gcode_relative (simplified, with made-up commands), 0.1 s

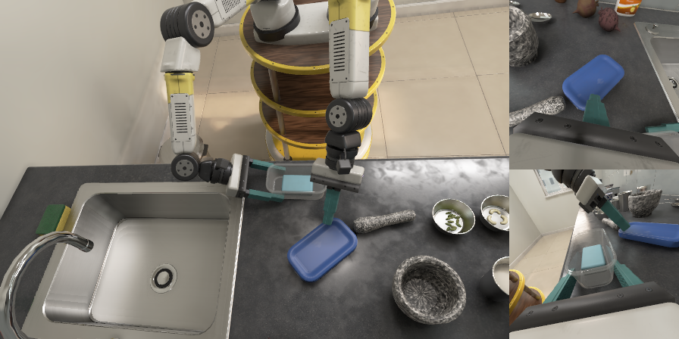R 712 -99 23, 1 91 -41, 100 -1 0, 78. L 823 30 49, 59 -17 -79, -28 -96 0, 0. Camera 1130 11 803, -50 -20 -84, -9 98 -18

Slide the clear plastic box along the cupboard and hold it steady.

T1 G91 G1 X0.0 Y0.0 Z0.0 A0.0 B0.0 C0.0 S71.7
T2 G91 G1 X0.7 Y-1.3 Z3.6 A0.2 B0.2 C-3.9 S40.0
